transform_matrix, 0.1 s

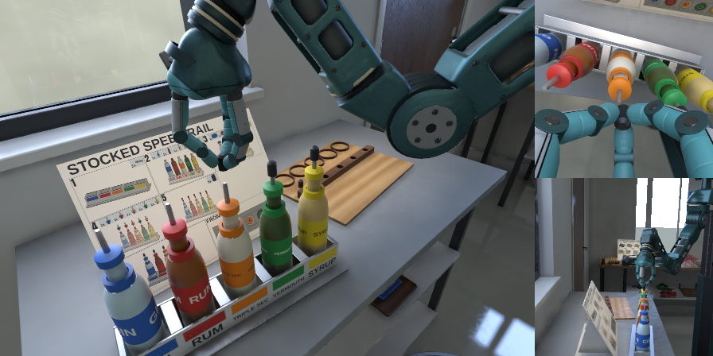R 531 185 314, 0 0 -100, -72 -69 0, 9, tips 0 -14 151, 11 6 150, -11 7 150. Base. Camera 294 481 503, 42 -74 -52, -89 -46 -6
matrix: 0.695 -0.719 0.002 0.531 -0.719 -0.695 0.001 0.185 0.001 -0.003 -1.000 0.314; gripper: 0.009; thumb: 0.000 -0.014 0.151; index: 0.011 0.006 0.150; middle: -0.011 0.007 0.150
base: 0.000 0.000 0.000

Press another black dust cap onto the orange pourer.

matrix: 0.688 -0.726 0.001 0.530 -0.726 -0.688 0.000 0.191 0.000 -0.001 -1.000 0.302; gripper: 0.000; thumb: 0.000 -0.005 0.146; index: 0.001 0.002 0.145; middle: -0.001 0.001 0.145
